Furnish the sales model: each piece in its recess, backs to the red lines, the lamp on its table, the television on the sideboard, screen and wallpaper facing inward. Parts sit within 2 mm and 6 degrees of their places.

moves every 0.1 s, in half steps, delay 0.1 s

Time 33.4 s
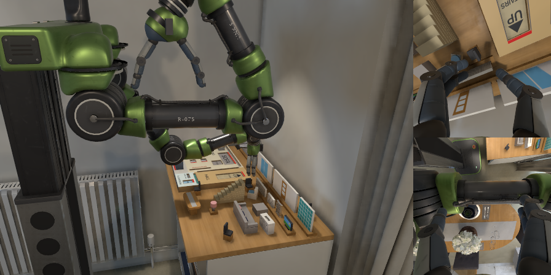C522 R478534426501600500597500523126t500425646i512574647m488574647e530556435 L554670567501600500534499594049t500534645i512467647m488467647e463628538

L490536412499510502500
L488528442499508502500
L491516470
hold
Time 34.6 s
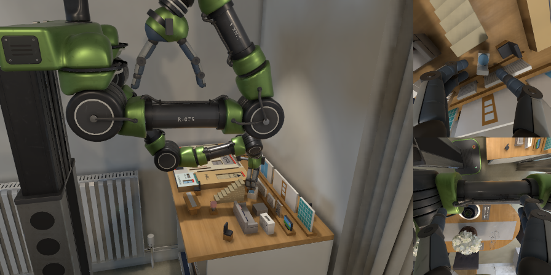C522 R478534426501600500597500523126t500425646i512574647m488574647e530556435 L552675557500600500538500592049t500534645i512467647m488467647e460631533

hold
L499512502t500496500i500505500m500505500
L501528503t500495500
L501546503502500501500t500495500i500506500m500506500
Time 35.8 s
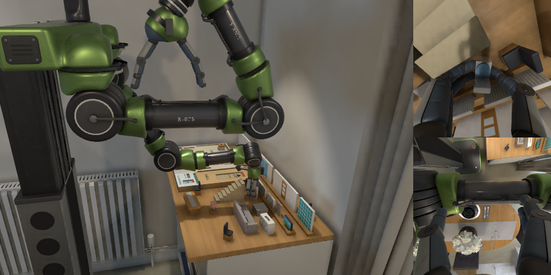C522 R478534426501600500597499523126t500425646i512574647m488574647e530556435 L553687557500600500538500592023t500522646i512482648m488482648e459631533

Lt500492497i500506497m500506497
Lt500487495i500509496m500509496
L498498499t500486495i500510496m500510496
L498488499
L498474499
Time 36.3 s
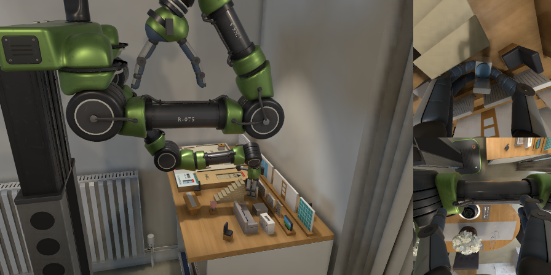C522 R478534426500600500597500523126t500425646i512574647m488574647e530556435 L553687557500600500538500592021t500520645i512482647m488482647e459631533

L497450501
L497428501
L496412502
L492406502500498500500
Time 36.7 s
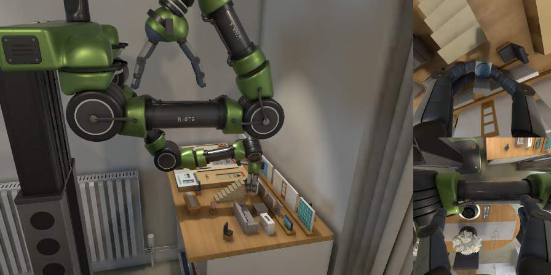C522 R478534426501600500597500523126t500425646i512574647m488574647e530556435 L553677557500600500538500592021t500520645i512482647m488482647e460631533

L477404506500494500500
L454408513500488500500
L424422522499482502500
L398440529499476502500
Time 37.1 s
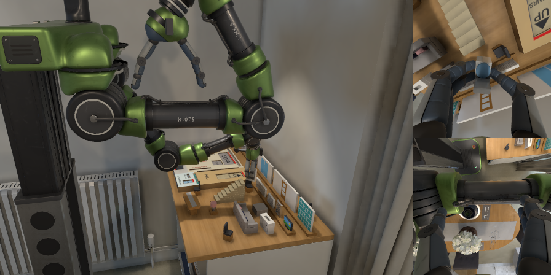C522 R478534426500600500597500523126t500425646i512574647m488574647e530556435 L547662559501600500533499594021t500520645i512482647m488482647e458632534

L376466536499472502500
L362484539499468502500
L356502542499466502500
L354512541499466502500
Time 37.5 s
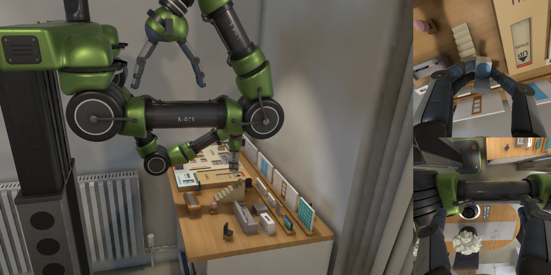C522 R478534426501600500597500523126t500425646i512574647m488574647e530556435 L522657566500600499514501599021t500520645i512482647m488482647e444638535

L353528542502466501500
L353544542501466503500
L354562541501466503500
L359572540499466502500
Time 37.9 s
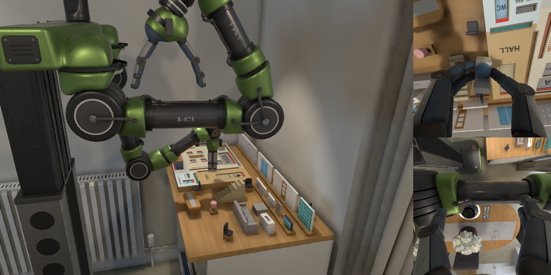C522 R478534426500600500597500523126t500425646i512574647m488574647e530556435 L500664572500600499496501600021t500520645i512482647m488482647e425643533

L373572537500470500500
L392564530500474500500
L421548522502482501500
L448532514502488501500
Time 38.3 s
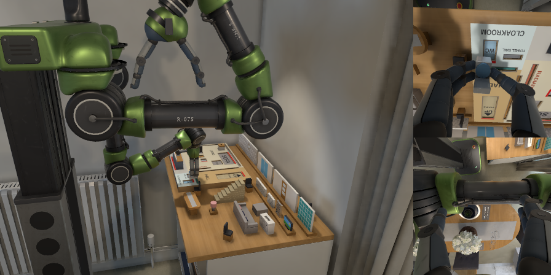C522 R478534426501600500597499523126t500425646i512574647m488574647e530556435 L481675578500600499480501598021t500520645i512482647m488482647e409643527

L471516507
hold
L496500499500498500500
hold
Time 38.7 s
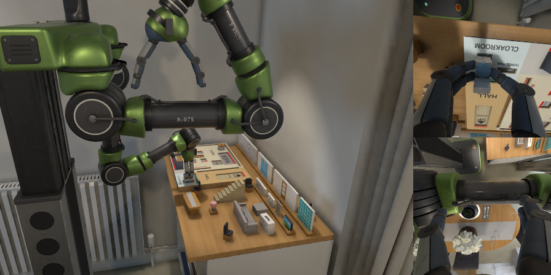C522 R478534426500600500597500523126t500425646i512574647m488574647e530556435 L478677579500600500477500597021t500520645i512482647m488482647e406643526

hold
L499506502
L498510503501500498500
L498514503
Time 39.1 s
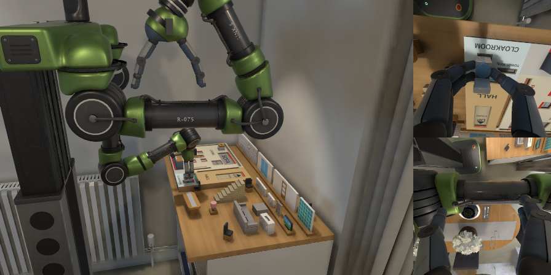C522 R478534426501600500597499523126t500425646i512574647m488574647e530556435 L478678579500600500477500597021t500520645i512482647m488482647e406643526

L497514501
L498514499
L498514499
L498512499
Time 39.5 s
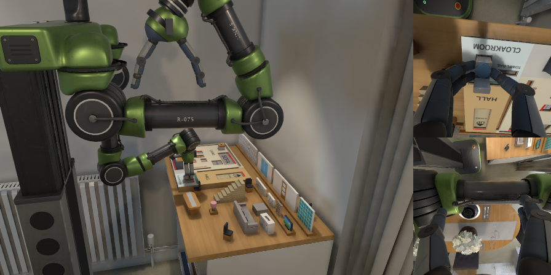C522 R478534426501600500597499523126t500425646i512574647m488574647e530556435 L478681579501600500477500597021t500520645i512482647m488482647e405643526

L497510501
L497506501
hold
hold
L498500499t500494498i500505498m500505498
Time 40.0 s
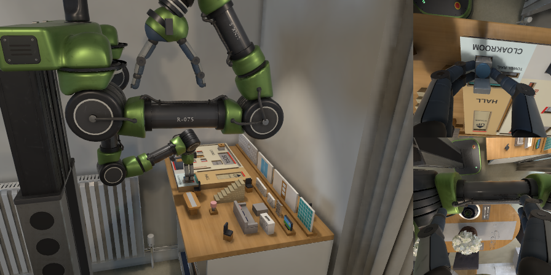C522 R478534426501600500597499523126t500425646i512574647m488574647e530556435 L478682579501600500477500597021t500520645i512482646m488482646e405643525

L498496499t500499500i500500501m500500501
L498494499t500502500i500499500m500499500
L497490501t500503500i500497500m500497500
L497488501t500504499i500496499m500496499
L498480499t500508500i500491500m500491500
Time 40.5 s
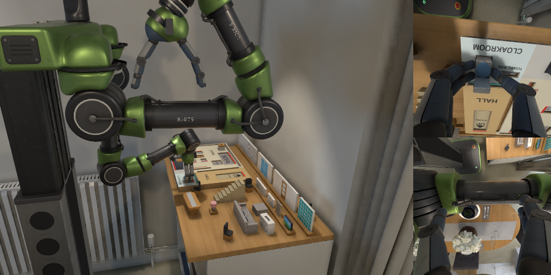C522 R478534426501600500597500523126t500425646i512574647m488574647e530556435 L478681579501600500477500597026t500523645i512480647m488480647e405643526

L498462499t500515500i500483500m500483500
L501440498t500520501i500479500m500479500
L510430495501500498500t500515501
L523432486t500508500
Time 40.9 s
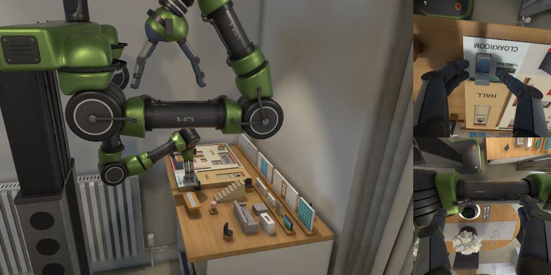C522 R478534426501600500597499523126t500425646i512574647m488574647e530556435 L478674579501600500477500597060t500540646i512463647m488463647e407643527

L545450475501500498500
L568470466
L593486453
L610494445499502502500
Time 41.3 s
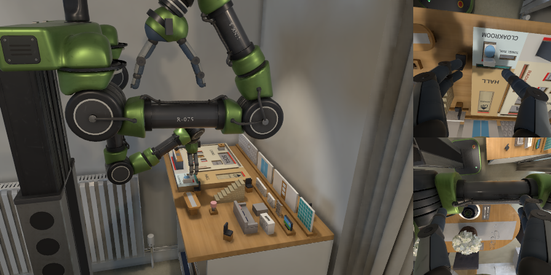C522 R478534426501600500597499523126t500425646i512574647m488574647e530556435 L488666574502600501477500597071t500545645i512457646m488457647e416643530

L621498438501504498500
L625498436502504494500
L623498437503502485500
L617498438501498479500
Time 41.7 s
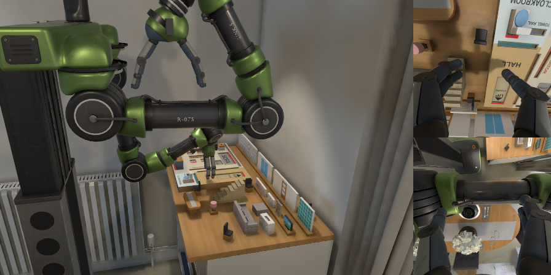C522 R478534426501600500597500523126t500425646i512574647m488574647e530556435 L507666565503600502479499598071t500545645i512457646m488457647e432641532

L601498444504498469500
L586498453506498461500
L561500466508500458500
L537500476507500464500
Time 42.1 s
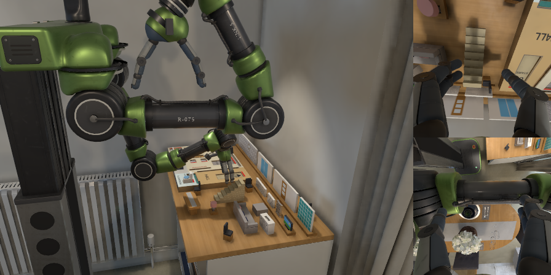C522 R478534426501600500597500523126t500425646i512574647m488574647e530556435 L526666555523597506477500597071t500545645i512457646m488457647e436640530

L518500488504500476500
L506498494502500487500
hold
hold
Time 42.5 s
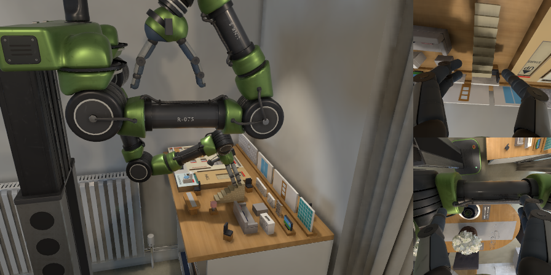C522 R478534426501600500597499523126t500425646i512574647m488574647e530556435 L529666554533594508477500597071t500545645i512457646m488457647e433641530

hold
L498518503t500496500i500504500m500504500
L498536503500498500500t500495500i500505500m500505500
L496556502t500495500i500505500m500505500
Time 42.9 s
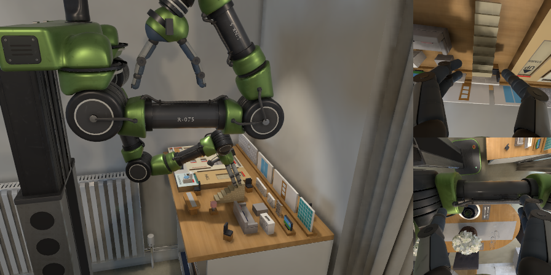C522 R478534426500600500597500523126t500425646i512574647m488574647e530556435 L529667554534594508477500597068t500543645i512458646m488458647e432641530

L496562502t500495500i500505500m500505500
L497560501t500495500i500505500m500505500
L497550501t500495500i500505500m500505500
L497534501t500495500i500505500m500505500
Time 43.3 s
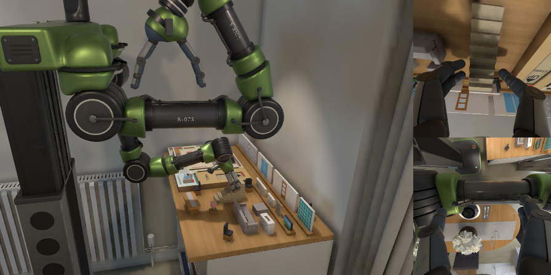C522 R478534426501600500597499523126t500425646i512574647m488574647e530556435 L529678554533594508476500597055t500536645i512465646m488465647e430642530

L498522499t500495500i500505500m500505500
Lt500495500i500505500m500505500
L498504499t500495500i500505500m500505500
Lt500500501i500505500m500505500
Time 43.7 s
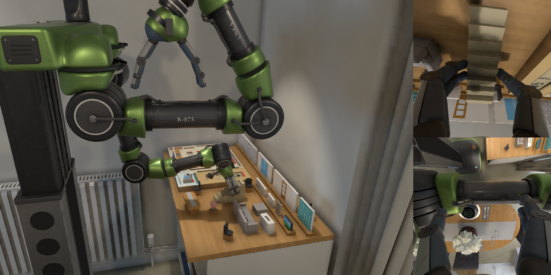C522 R478534426501600500597499523126t500425646i512574647m488574647e530556435 L529681554533594508477500597045t500532646i512469647m488469647e429642530

Lt500497499i500502499m500502499
Lt500491498i500505499m500505499
Lt500485496i500508498m500508498
Li500509498m500509498
L497494501i500510498m500511498
L497484501t500487497
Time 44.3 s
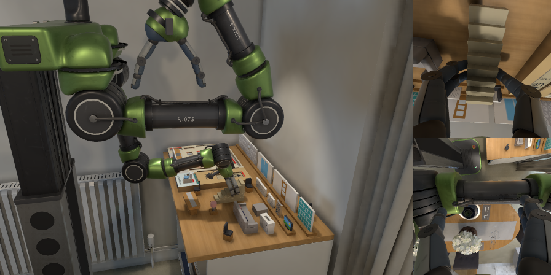C522 R478534426501600500597500523126t500425646i512574647m488574647e530556435 L529681554533594508477500597043t500530645i512470646m488470646e429642530

L497464505
L494442513
L489432531
L483432556
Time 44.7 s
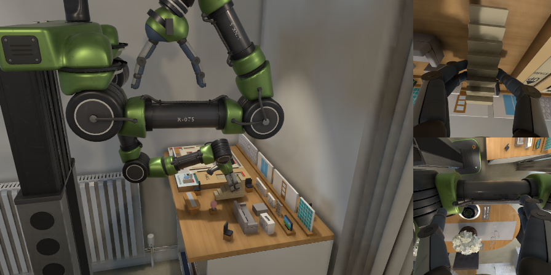C522 R478534426500600500597500523126t500425646i512574647m488574647e530556435 L528674556533594508477500597043t500530645i512470646m488470647e430642530

L482448582
L485468607502500501500
L496486624
L507496631
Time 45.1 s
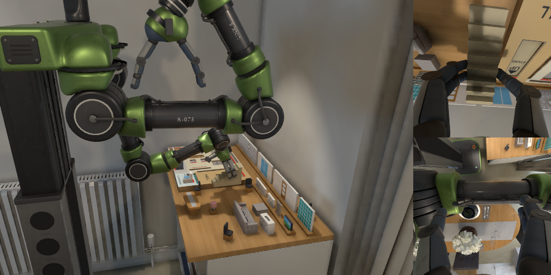C522 R478534426501600500597499523126t500425646i512574647m488574647e530556435 L526668572533594508477500597043t500530645i512470646m488470647e431641533

L520502623
L528510607
L529516584
L525518557
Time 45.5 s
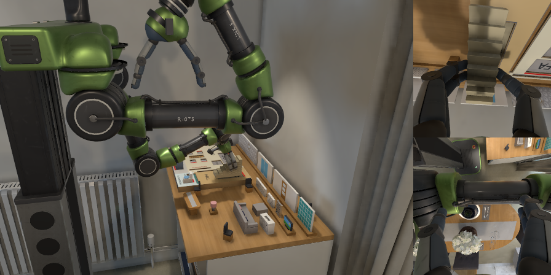C522 R478534427501600500597500523126t500425646i512574647m488574647e530556435 L531670593533594508477500597043t500530645i512470646m488470647e439639539

L517512533
L507506514
hold
hold
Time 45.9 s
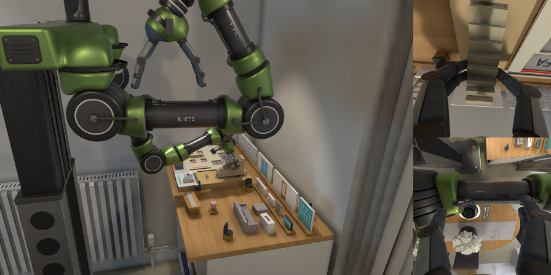C522 R478534426501600500597499523126t500425646i512574647m488574647e530556435 L533671596533594508477500597043t500530645i512470646m488470647e441638541

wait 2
L498496499500502500500
L497498498498502499500
L496502499498502496500
L496508499
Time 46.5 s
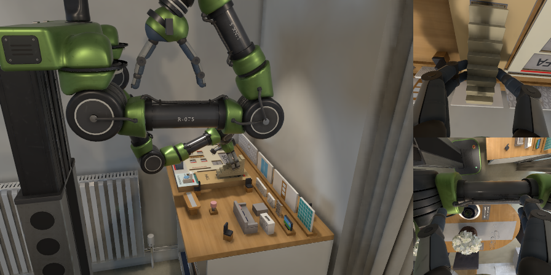C522 R478534426501600500597500523126t500425646i512574647m488574647e530556435 L533671596533594508478500597043t500530645i512470646m488470647e441638541

L496510499
L497512498
L497512498
L498512499
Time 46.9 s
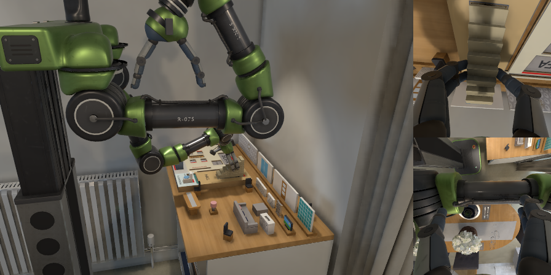C522 R478534426501600500597499523126t500425646i512574647m488574647e530556435 L533674596535594507478501597043t500530645i512470646m488470647e440639541

L498510499
L498508499
hold
hold
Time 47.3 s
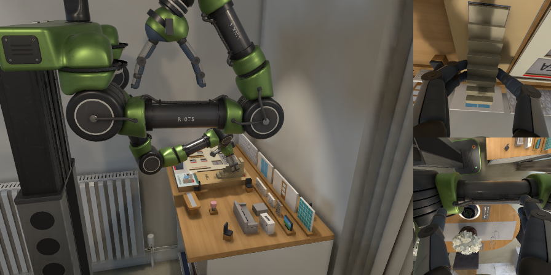C522 R478534426501600500597500523126t500425646i512574647m488574647e530556435 L533676596534594507478501597043t500530645i512470646m488470647e439639541

L497500498
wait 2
L498498499t500493499i500505499m500505499
L498494499t500499500i500500501m500500501
L498490499t500501500i500498500m500498500
L498488499t500503500i500497500m500497500
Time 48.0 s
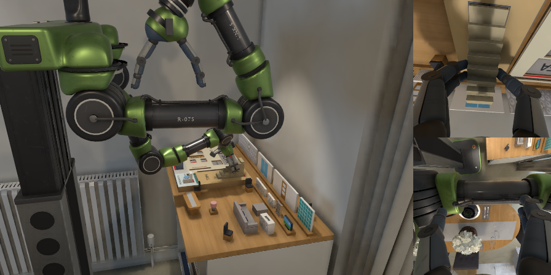C522 R478534426501600500597500523126t500425646i512574647m488574647e530556435 L533675596534594507478501597046t500532645i512469647m488469647e439639541

Lt500504499i500496499m500496499
L498492499t500505500i500496500m500495500
L498482499
L497468501i500498500m500498500
